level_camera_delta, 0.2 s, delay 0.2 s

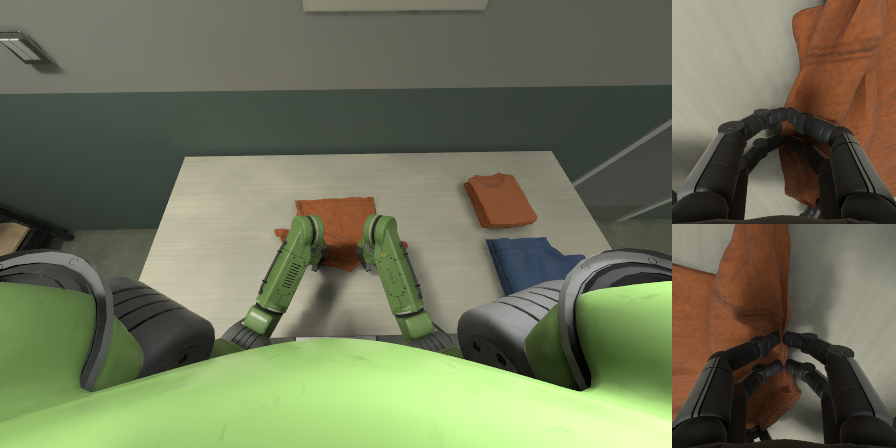R 112 776 252, -1 100 2, 32 2 -95, 0, tips 18 -10 143, 18 6 142, -18 7 143, -18 -9 143. L -72 774 251, 1 100 2, 38 -2 93, 0, tips 19 6 144, 18 -3 143, -18 -8 145, -18 7 144. Base. Head 0 63. Camera 803, 0 89 45, 100 0 0

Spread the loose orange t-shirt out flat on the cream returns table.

R498473500498500499500t500524486i500467478m500465476r500535476 L500474486497490501500t500474483i500534475m500539472r500462472 B500500500
